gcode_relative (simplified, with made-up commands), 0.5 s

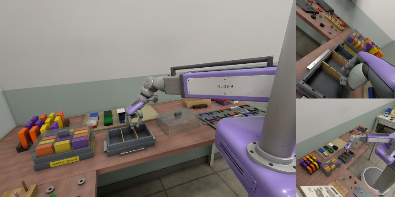R 348 512 78, -1 -2 -100, -30 95 -1, 13, tips 15 33 122, 23 61 123, 6 62 123, -8 30 75, -18 32 68. Base. Camera -283 418 441, 95 2 -33, 1 -100 -5

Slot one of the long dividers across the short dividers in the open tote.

G91 G1 X72.9 Y-72.3 Z21.2 A0.3 B-0.3 C-14.5 S12.8
M100 (ring) -0.1 0.5 1.3
M100 (little) -0.3 0.6 1.0
